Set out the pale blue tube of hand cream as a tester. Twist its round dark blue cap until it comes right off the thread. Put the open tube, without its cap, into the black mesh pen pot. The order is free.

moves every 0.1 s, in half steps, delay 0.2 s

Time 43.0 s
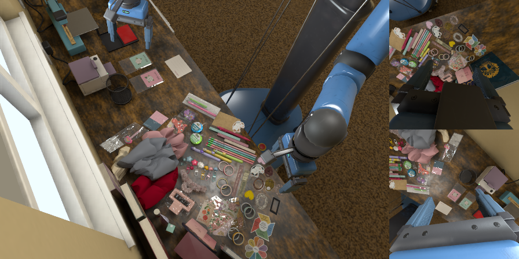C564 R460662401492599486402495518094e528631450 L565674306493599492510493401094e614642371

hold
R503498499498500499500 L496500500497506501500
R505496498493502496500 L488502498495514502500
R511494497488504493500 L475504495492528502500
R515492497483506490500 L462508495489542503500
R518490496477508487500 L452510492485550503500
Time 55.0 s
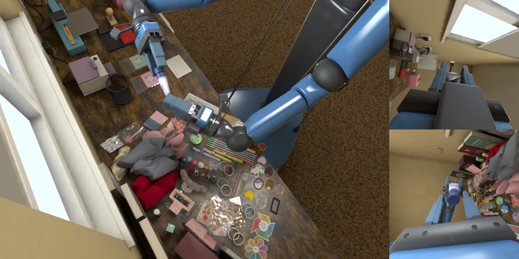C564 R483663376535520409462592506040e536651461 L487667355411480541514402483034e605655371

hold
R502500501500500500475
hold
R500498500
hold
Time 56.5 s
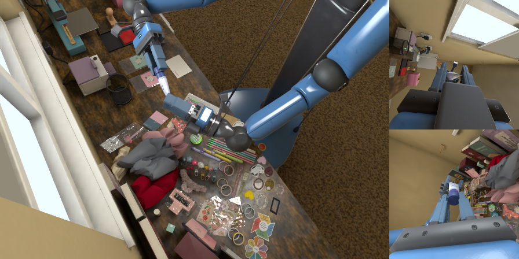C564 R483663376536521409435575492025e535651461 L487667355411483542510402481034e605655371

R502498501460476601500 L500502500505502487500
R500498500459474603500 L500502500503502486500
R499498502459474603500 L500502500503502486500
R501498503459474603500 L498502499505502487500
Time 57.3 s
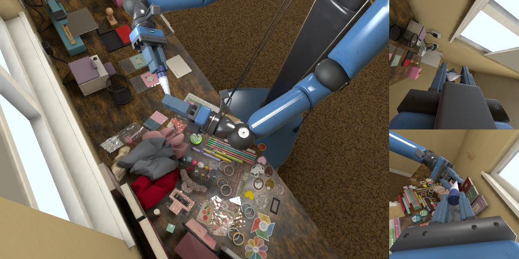C564 R483663376535521409441429461025e535651461 L487668355410497544490404474034e606655372

R501500503461476604500 L500500500505502487500
R501500503461474604500 L500500500507502488500
R501500503462474602500 L500500500507502488500
R501500503460476601500 L499498497507502488500
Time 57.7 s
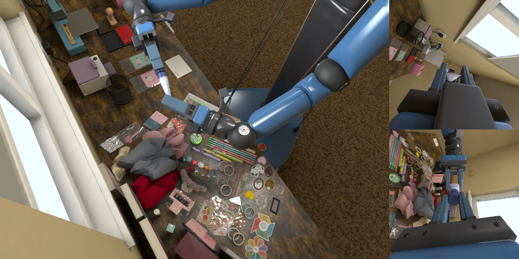C564 R483663376535521409517403484025e536651461 L487668355412505547479406471034e605655371

R501500503459476603500 L499498497506502490500
R501500503459476603500 L500498500506502490500
R501498503460474601500 L500498500507502488500
R501498503460474601500 L500498500507502488500
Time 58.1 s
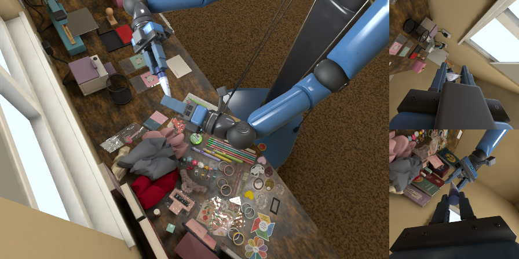C564 R483663376535521409581444518025e536651462 L487669355414512549470410469034e605655371

R501500503459476603500 L500498500507502488500
R502500501459476603500 L500500500507502488500
R502500501459476603500 L500498500507502488500
R501500503461474604500 L500498500507504488500
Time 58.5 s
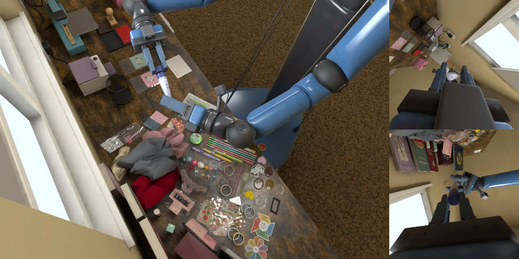C564 R483663376535520409589524539025e536651462 L487669355416518551461415466034e603654370

R501500503462476602500 L500500500506504490500
R501500503461476600500 L500500500506502490500
R502500501466478591500 L500500500504502489500
R501498503473482574500 L500500500503502490500
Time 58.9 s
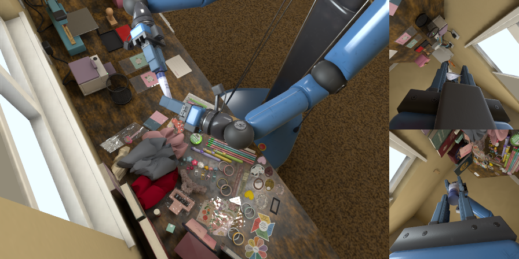C564 R483663376535520409536587533025e536651462 L488669355419523554452420463034e601654369

R499498506483490543500
R497496510494496515500
hold
hold
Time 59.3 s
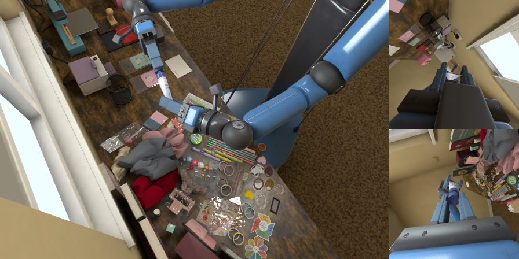C564 R483662378536521409500598522025e535651462 L487669355421526555449423462034e600653368

R500500500
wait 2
R498498508501500498500
R494500515504502497500
R490510522511504492500
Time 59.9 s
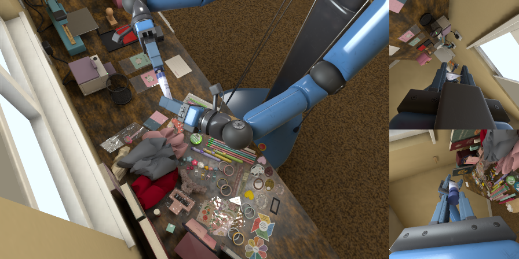C564 R482662378536521409500597523025e535651462 L487669355421526555449423462034e601653368

R491522525521506487500
R492538523532512479500
R492552518542516473500
R494562515549520470500
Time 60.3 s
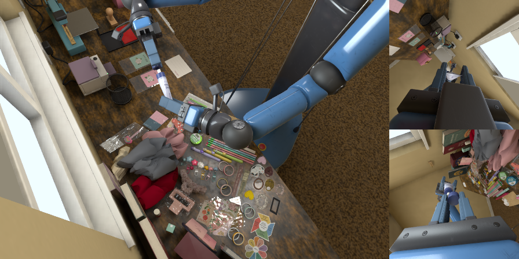C564 R480667383533531411512592537025e535651463 L487669355421526555449423462034e600653368

R495566513551524469500
R495568513553528470500
R494566515552532472500
R494566515550534475500
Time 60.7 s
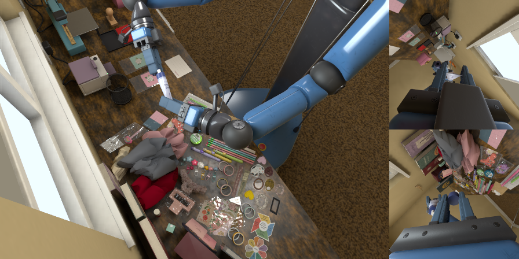C564 R479680386530553420537571561025e536651463 L487669355421526555449423462034e601653368

R495568518551538478500
R493568517550540480500
R493568517548542483500
R493568517548546488500
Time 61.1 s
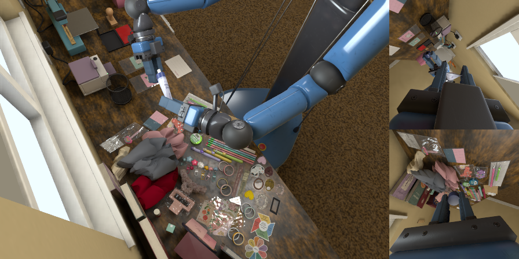C564 R477697390522578441568531566025e536651460 L487669355421526555449423462034e600653368

R492568518548548492500
R494568519546548496500
R494568519544548499500
R491568520544546504500
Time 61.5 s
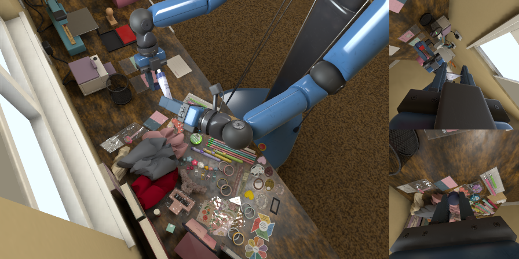C564 R476712394512594467590504544025e536650456 L487669355421526555449423462034e600653368

R492568518540544506500
R494566515533536507500
R498562512522524505500
R498550508511514504500
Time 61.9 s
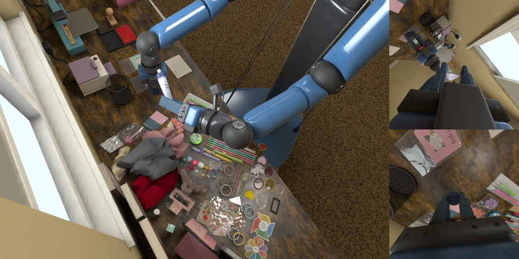C564 R474728398502600494599499513025e533647449 L487669355421526555449423462034e601653368

R501536503506506501500
R500522500
R500514500500500500515
hold
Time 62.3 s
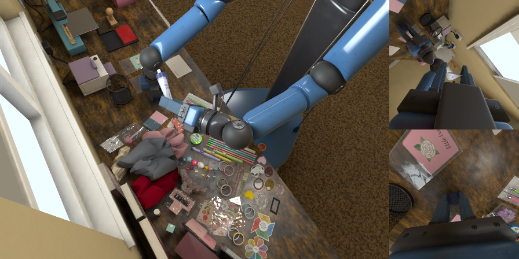C564 R474737399500600500600500507025e530643444 L487669355421526555449423462034e601653368

hold
hold
hold
hold
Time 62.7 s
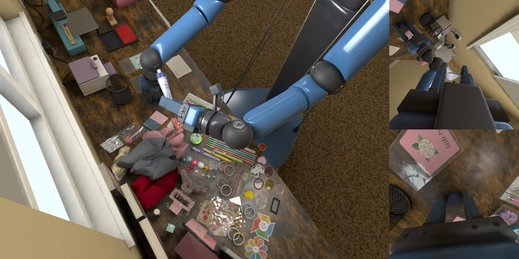C564 R474738399500600500600500507040e529643444 L488669355421526555449423462034e601653368

R500488500500502500500
R501474498497504501500
R504458497492512502500
R505446496487522502500
R507438492480536503500 L502498501
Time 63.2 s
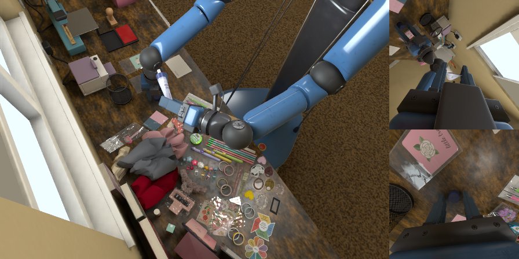C564 R474734399500600498600500504040e533646448 L487669355421526555449423462034e600653368

R507434488473548503500
R508432486469554503500
R509432484465558501500
R510432485463560498500
